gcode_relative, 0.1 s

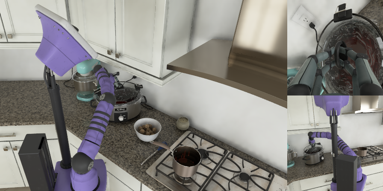R 256 724 1183, 50 44 -75, 17 -89 -42, 2, tips 18 -3 145, 18 15 145, -18 11 144, -18 1 142. Camera 248 -919 2159, 11 83 -55, 99 -10 4

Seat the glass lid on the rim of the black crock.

G91 G1 X1.1 Y0.9 Z-4.1 A-1.0 B0.6 C-0.3 S0.0
